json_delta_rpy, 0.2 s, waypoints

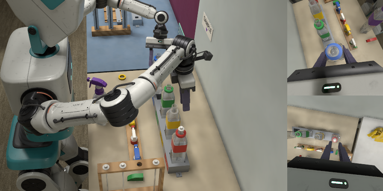R 551 -157 370, 13 0 -99, 0 -100 0, 28. L 521 231 202, -11 -47 -88, -98 21 1, 55. Base. Camera 268 -1012 1241, 11 72 -68, 99 -13 2

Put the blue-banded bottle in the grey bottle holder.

{"right": {"position": {"x": 0.1, "y": 0.2, "z": -0.1}}, "left": {"position": {"x": 25.5, "y": -7.0, "z": -14.7}, "rotation": {"roll": 0.2, "pitch": -0.5, "yaw": 10.4}, "grip": 0.36}, "base": {"forward": -0.1, "left": 0.0, "turn_left": 0.0}}
